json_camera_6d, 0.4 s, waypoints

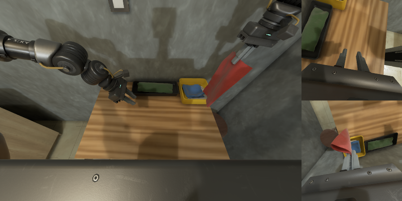R 350 -163 418, -15 57 81, -99 -10 -11, 3. L -90 -4 526, 58 48 66, -2 82 -57, 30. Base. Head 0 55. Camera 603, 0 -57 -82
{"right": {"position": [0.350, -0.163, 0.418], "rotation": [-0.014, 0.815, -0.579, -0.989, -0.097, -0.112], "gripper": 0.003}, "left": {"position": [-0.090, -0.004, 0.526], "rotation": [0.817, -0.320, -0.480, -0.016, 0.820, -0.572], "gripper": 0.030}, "base": [0.000, 0.000, 0.000], "head": [0.001, 0.961]}

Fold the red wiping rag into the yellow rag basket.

{"right": {"position": [0.363, -0.194, 0.442], "rotation": [-0.015, 0.820, -0.572, -0.989, -0.096, -0.112], "gripper": 0.000}, "left": {"position": [-0.090, -0.004, 0.525], "rotation": [0.817, -0.320, -0.480, -0.016, 0.820, -0.572], "gripper": 0.030}, "base": [0.000, 0.000, 0.000], "head": [0.001, 0.961]}
